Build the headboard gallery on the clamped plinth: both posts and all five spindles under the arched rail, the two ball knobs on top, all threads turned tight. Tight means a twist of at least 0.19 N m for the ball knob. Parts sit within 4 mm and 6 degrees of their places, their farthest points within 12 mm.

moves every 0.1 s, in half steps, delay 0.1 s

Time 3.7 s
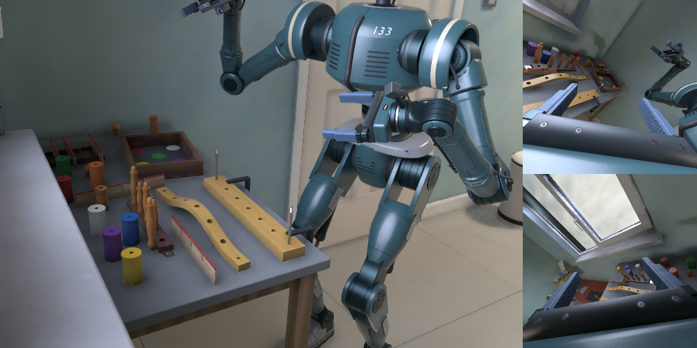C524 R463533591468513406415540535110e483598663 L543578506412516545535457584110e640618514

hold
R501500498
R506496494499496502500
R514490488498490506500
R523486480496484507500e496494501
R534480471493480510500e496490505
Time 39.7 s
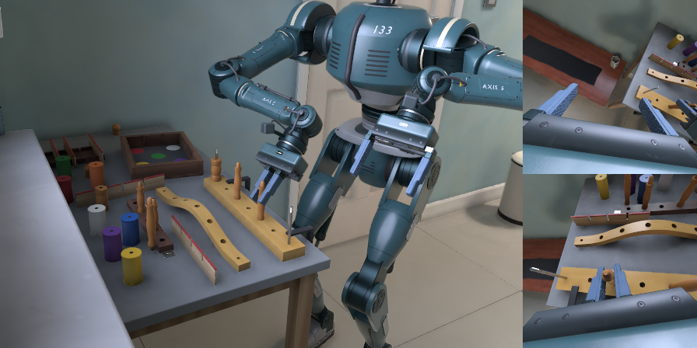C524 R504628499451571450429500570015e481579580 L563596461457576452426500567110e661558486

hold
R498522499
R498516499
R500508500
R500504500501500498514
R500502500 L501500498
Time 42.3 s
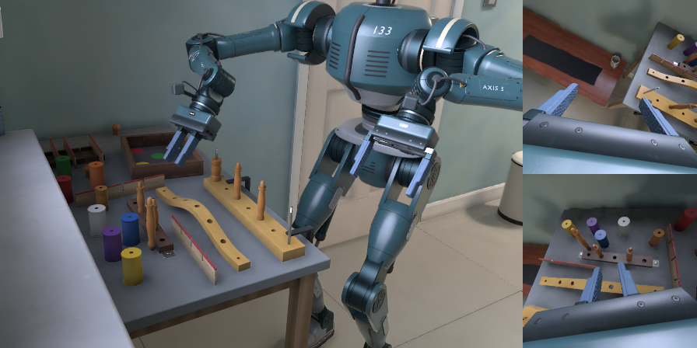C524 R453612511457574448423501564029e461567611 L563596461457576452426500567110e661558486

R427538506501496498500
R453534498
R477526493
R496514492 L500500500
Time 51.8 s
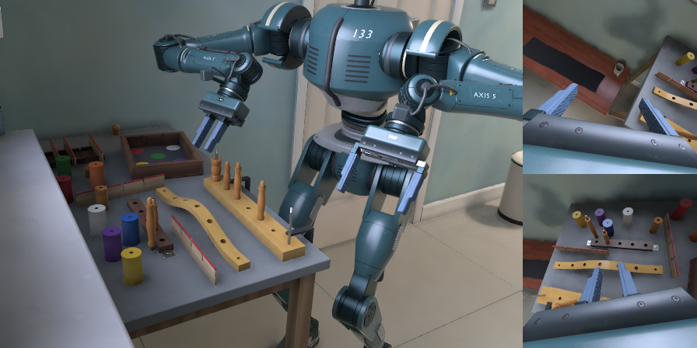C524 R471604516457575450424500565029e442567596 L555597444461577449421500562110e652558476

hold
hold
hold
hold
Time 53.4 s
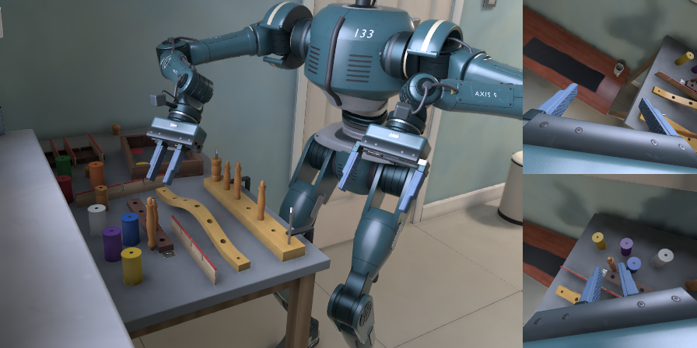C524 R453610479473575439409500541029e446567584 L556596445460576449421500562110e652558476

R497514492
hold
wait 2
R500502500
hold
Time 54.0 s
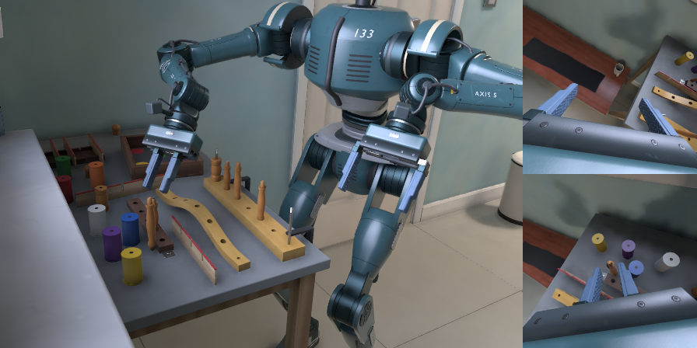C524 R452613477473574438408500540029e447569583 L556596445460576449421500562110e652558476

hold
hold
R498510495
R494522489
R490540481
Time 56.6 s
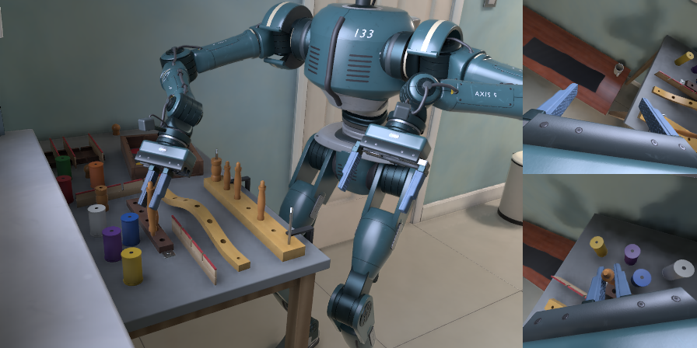C524 R450617471473574438408500540016e450572577 L556596445460576449421500562110e652558476

R549442540502508501500
R563470554501516498500
R570492562500520500500
R575502566500520500500
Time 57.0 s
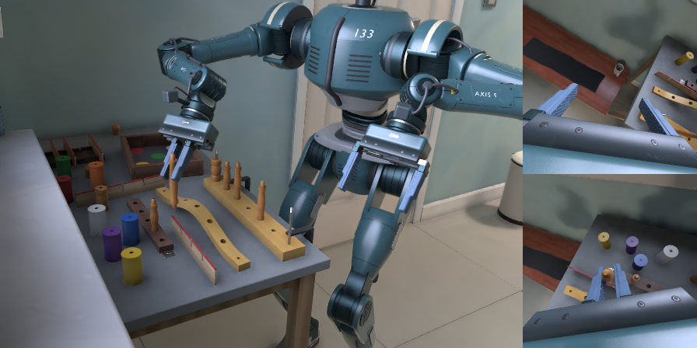C524 R461607481468574441412500547016e447567581 L556596445460576449421500562110e652558476

R577506566500518500500
R576506568501518498500e507506488
R577506566501520498500
R575504566502520501500
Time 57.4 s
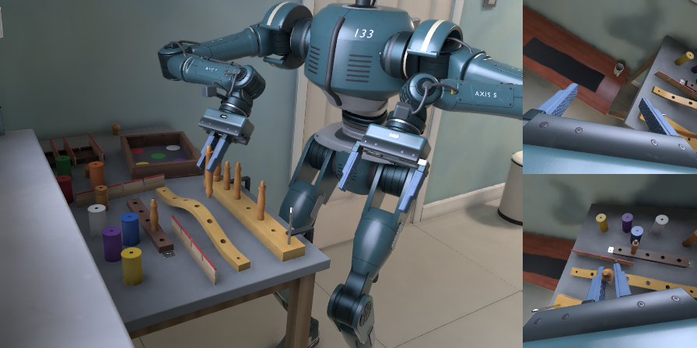C524 R478607495461574446419500559016e448569580 L556596445460576449421500562110e652558476

R575506566502520501500
R572512562500520500500
R555536547
R536558529503504499500
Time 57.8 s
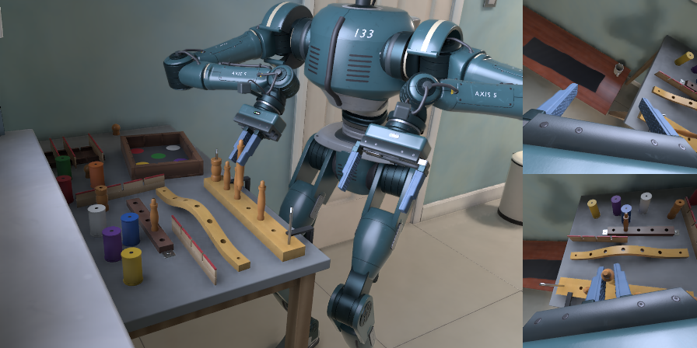C524 R493609509453574451428500569016e453573572 L556596445460576449421500562110e652558476

R516552513
R507534505500500500500
R502518501
R500506500
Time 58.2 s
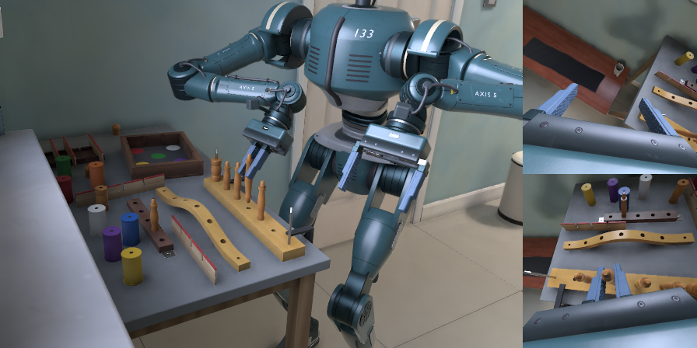C524 R496619512453574453429499570016e456579571 L556596445460576449421500562110e652558476

hold
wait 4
R503506499
R503512497
R503516499
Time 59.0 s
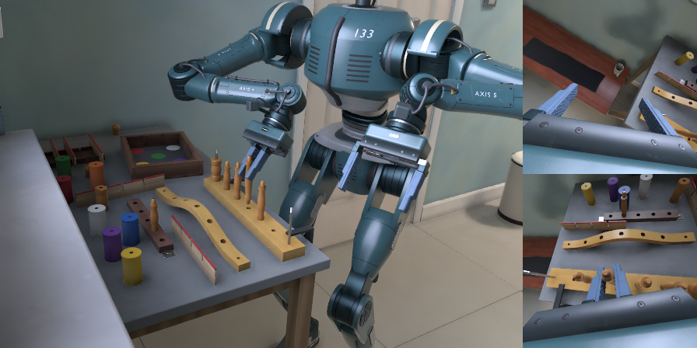C524 R497619512453574453429499570016e456580571 L556596445460576449421500562110e652558476

R502514501
R500516500
R500520500
R500522500
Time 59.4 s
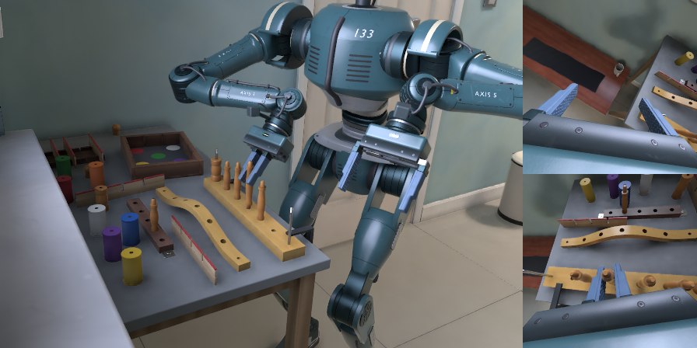C524 R497623511453574452429499570016e457581572 L556596445460576449421500562110e652558476

R500522500
R500522500
R500526500500500500500
R500528500
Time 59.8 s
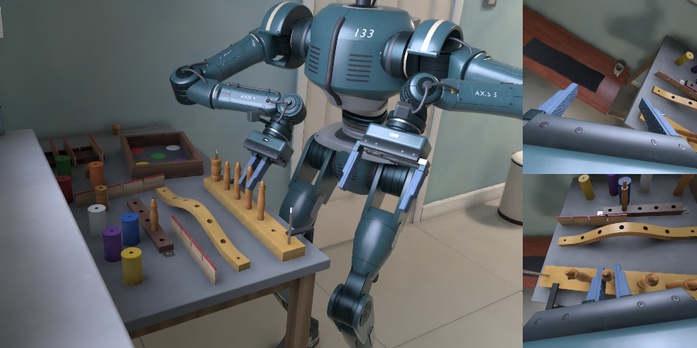C524 R497625512452574452429499570015e457582572 L556596445460576449421500562110e652558476

hold
hold
hold
R498522499 L503498497
R498516499 L513494494500498500500
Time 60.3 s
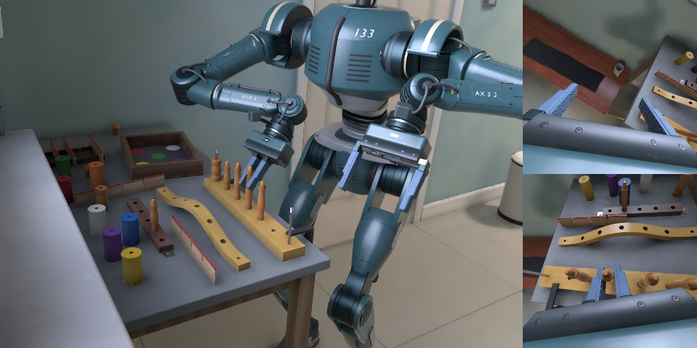C524 R497625512451573452429499570015e457582572 L556596445460576449421500562110e652558476

R498508499 L535496492500496500500
R498502499501500498514 L557502492500494500500
L575504490500492500500
R500498500 L582504487500490500500
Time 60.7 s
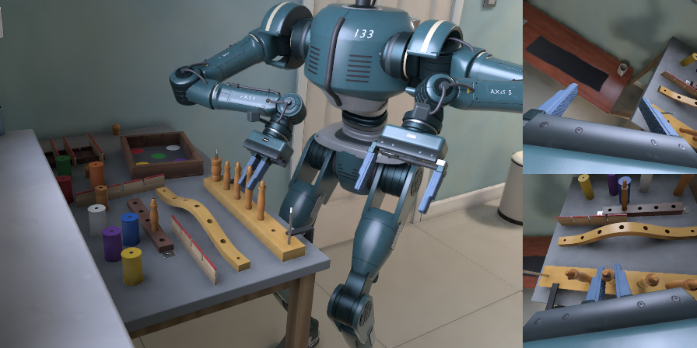C524 R497625512452574453429499570021e457582572 L565596443462576448419500559110e659556481

R504486501 L577504489501490498500
R505472504 L566504491501492498500
R506448507 L545500494
R501428509500500500512e492462488 L525496497500498500500
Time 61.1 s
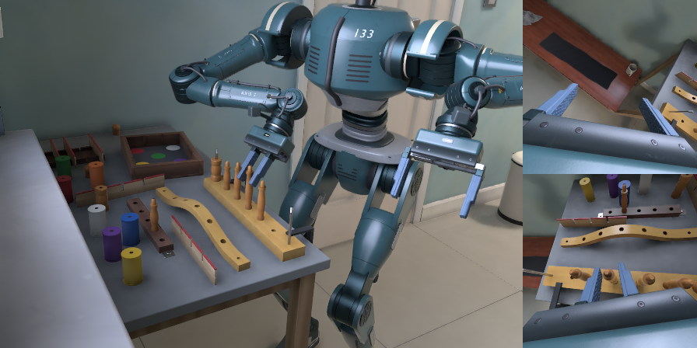C524 R497621512452574453429499570029e457581572 L581597441466577445416500554110e670550494

R475432510e477452508
R442450505500502500500e461454539
R417482504
R402510505500502500500
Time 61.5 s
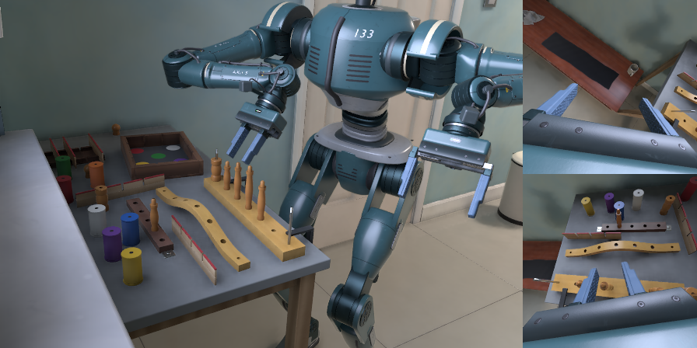C524 R490608514452574452429500571041e452572574 L583596441466576445415500553110e672549497

R397522505500502500500 L500500500
R396524507500504500500
R398524508
R397524505500502500500
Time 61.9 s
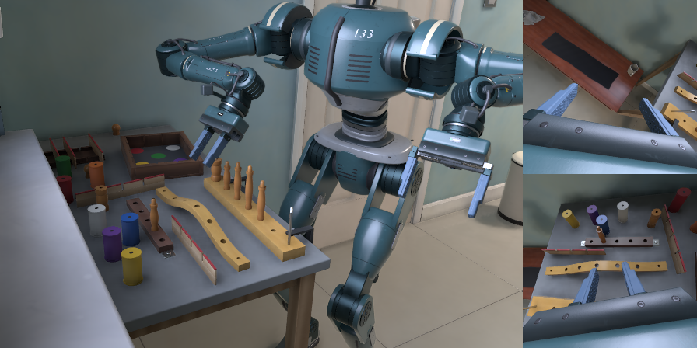C524 R467613515451574454431500572041e444569593 L583596441466576445415500553110e672549496

R399524506500502500500
R396524507
R399524506500502500500
R399524506500504500500
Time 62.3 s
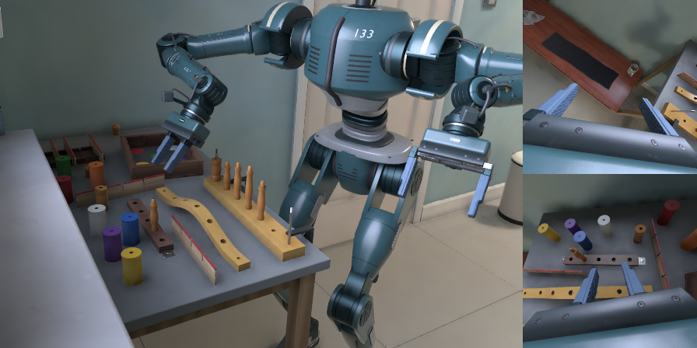C524 R445618517451574454432500573041e441567608 L583596441466576445415500553110e672549497

R399522506
R399522506500502500500
R409528501500502500500
R426532497
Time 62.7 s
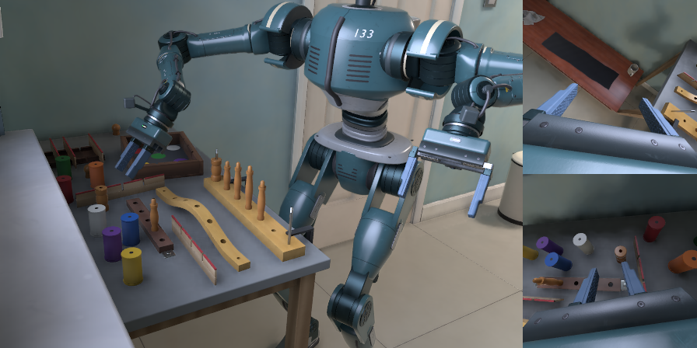C524 R423623518450575456433500574041e441567614 L583596441466576445415500553110e672549496

R454530493
R477526493499502502500
R493514495
hold
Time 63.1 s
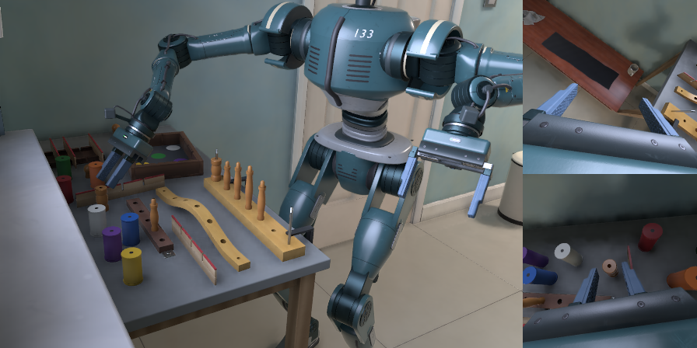C524 R414629517450574456434500575041e442569613 L583596441466576445415500553110e672549496

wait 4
R500502500
hold
hold
hold
